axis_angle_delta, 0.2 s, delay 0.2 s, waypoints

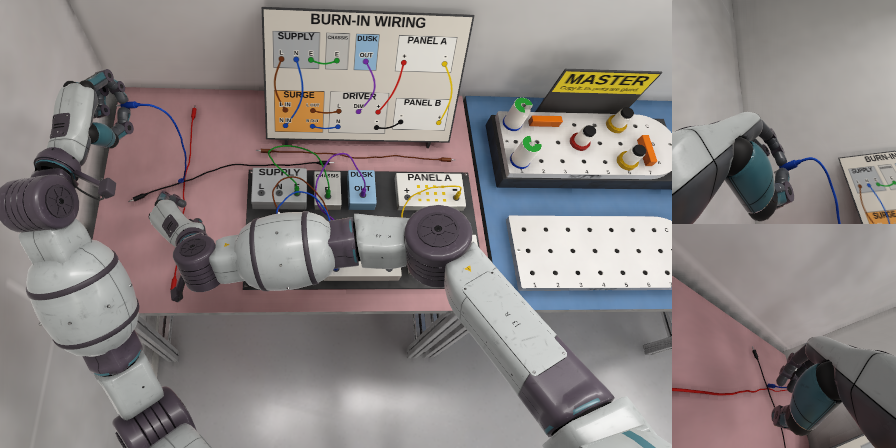R 776 314 114, 50 -27 -82, 75 60 26, 33, tips 21 31 153, 34 84 155, 9 85 155. L 855 351 434, 55 -52 -66, -78 -3 -63, 0, tips 25 -45 133, 29 -69 135, 9 -56 78. Base. Camera 216 198 1201, 38 -18 -91, -28 -96 7

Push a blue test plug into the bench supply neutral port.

right position: 5.3 2.5 -2.7; rotation: 0.36 -0.85 0.39 10.3; thumb: 0.0 -0.1 0.0; middle: 0.0 0.0 0.0
left position: -0.1 0.0 -0.1; rotation: -0.85 0.39 -0.35 0.1; thumb: 0.2 -1.0 -0.5; index: 0.1 1.0 -0.6; middle: 0.0 0.1 0.1
base: 0.0 0.0 0.0
